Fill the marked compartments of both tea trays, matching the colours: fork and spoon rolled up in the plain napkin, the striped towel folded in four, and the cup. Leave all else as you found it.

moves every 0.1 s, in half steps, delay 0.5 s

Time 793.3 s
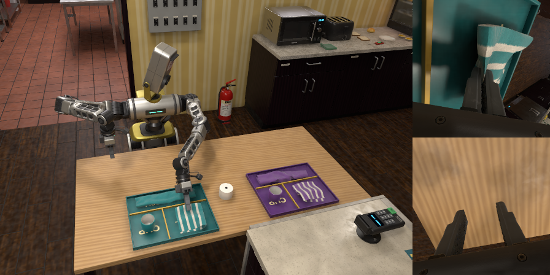C536 R391763563500600500529500404040e329715600 L490792501519574435521433429003e502742604

L500500500500500500514
hold
hold
hold
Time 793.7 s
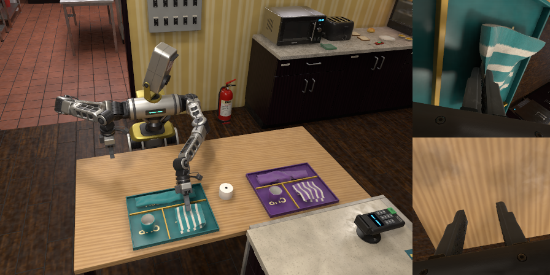C536 R391763563500600500529500404040e329715600 L489794502519576437521435427003e502743604

hold
hold
hold
L499496503
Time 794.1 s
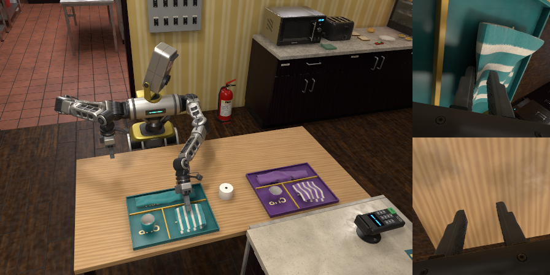C536 R391763563500600500529500404040e329715600 L489794502519576437521435427017e502743604

L498494505
L497488511499500498500
L494486515
L495482516e517474509
L496482518498498501500e516470507
L495480519e520476512
L496480521500498500510e518478511
L496474525501498502500
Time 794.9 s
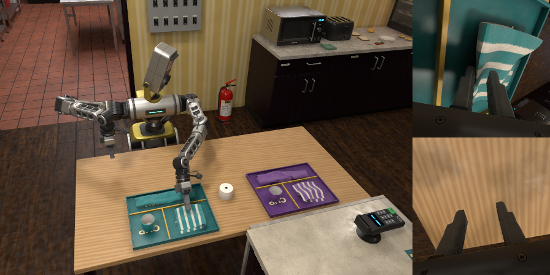C536 R391763563500600500529500404040e329715600 L488791504519575437521434428017e504740605

L498468529502496503524
L499464531502494508500
L501462534503492510532
L500460537505490509500
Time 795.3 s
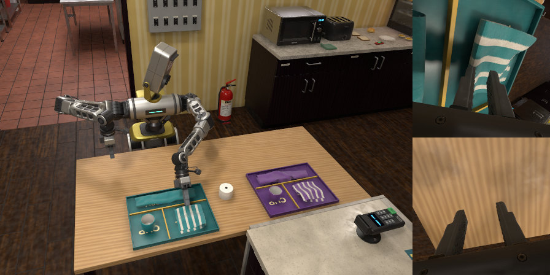C536 R391763563500600500529500404040e329715600 L488788508519575436522433429017e508735607

L500460537505490509510
L503460537503490510500
L508462539503490510508
L511462540502490508500
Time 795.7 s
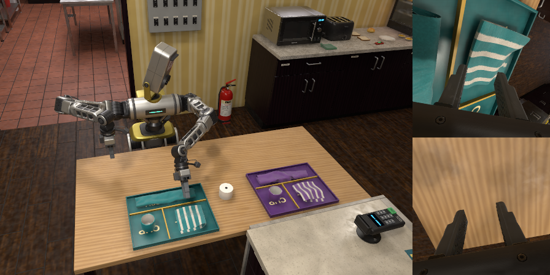C536 R391763563500600500529500404040e329715600 L487780515519576438528436429055e514729611

L511462540502488508508e522470527
L512462542500488509500
L512462542501488511500
L511464540503490510500
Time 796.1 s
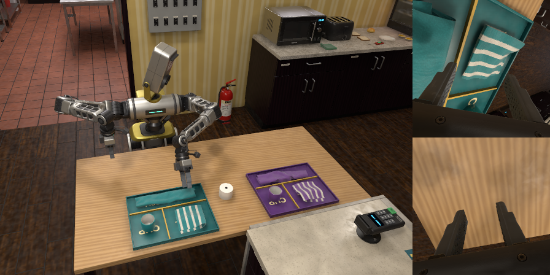C536 R391763563500600500529500404040e329715600 L487772522518579441537439430073e519723615

L512466537502490508509
L508474527501492506500
L505484518
L502494508501498502500
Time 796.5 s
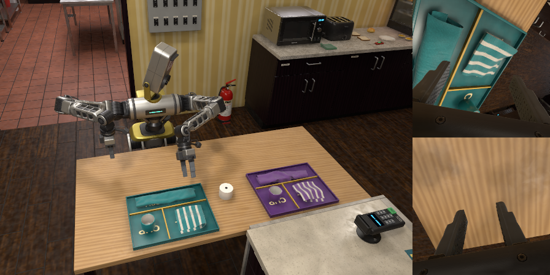C536 R391763563500600500529500404040e329715600 L490762532517580443548443434081e524717621

hold
hold
hold
L501500506
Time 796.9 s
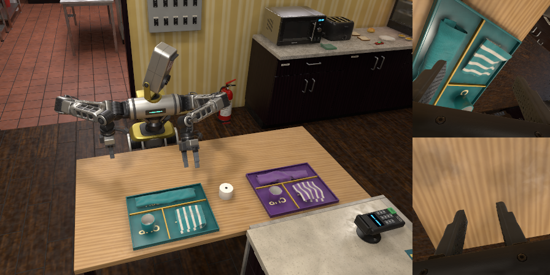C536 R391763563500600500529500404040e329715600 L492757539516582445554446436090e528715625

R499498503500500500511 L503500517503498501503
R498496505 L504498532504496503500
R498496505500500500510 L506498543504496503500e518488524
R497496506 L505500550504496503500
R498496508500502500510 L507500553505496504509
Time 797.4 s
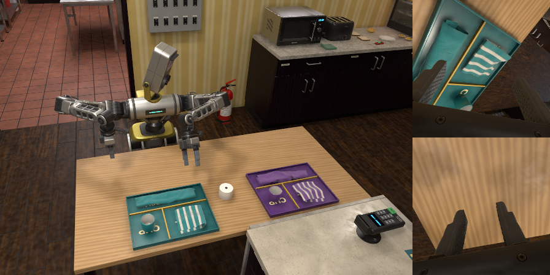C536 R391763563500600500529500404040e329715600 L492756539516582445555446436090e528715626

R498496508 L508498555507496505500
R499494507500500500509 L508498555507496505500
R497496506 L505498554505496504500
R497496506500500500510 L506500556506496503505
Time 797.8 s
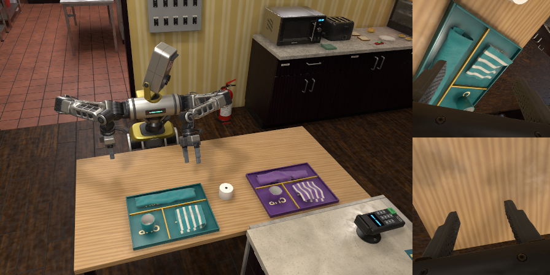C536 R391762564500600500529500404061e329715601 L493756546517583447557448436090e532713631

R498496508 L506500556506496503500e518494531
R498494508500500500509 L505500554506494503500e519494533
R498494508 L507498553505494504500e519498533
R497496506 L507498553505496504500
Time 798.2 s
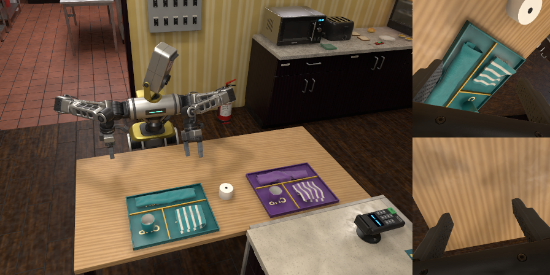C536 R390761566500600500529500404080e328715602 L494756558515586451561453436099e538713637

R498496505 L506500552506496503500
R498496505501500502511 L506498547506496503506
R498498505 L503498535505498504500
R500498504500500500500 L503500521
